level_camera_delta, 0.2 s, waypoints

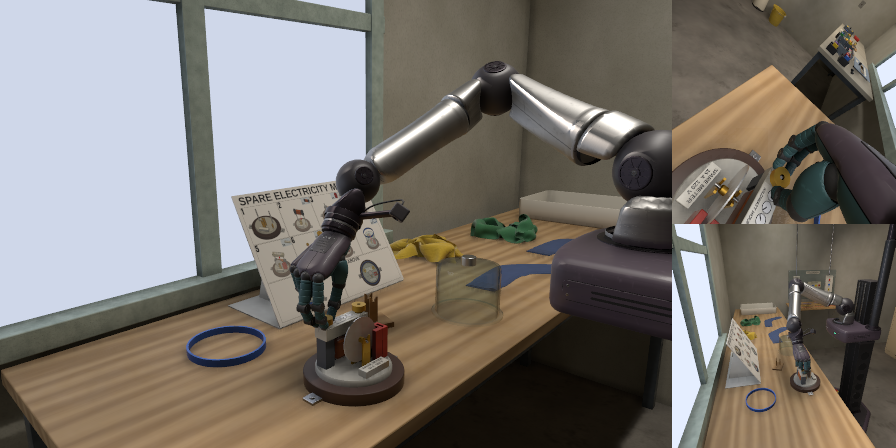R -22 324 768, 0 100 0, -61 0 -79, 16, tips 12 31 124, 23 61 125, 6 62 125, -10 42 56, -22 41 51. Base. Camera 439, 0 21 98, 100 2 0

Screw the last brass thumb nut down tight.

R500500500501525501485t507524491i498488496m500491495r499502499l500500500 B500500500
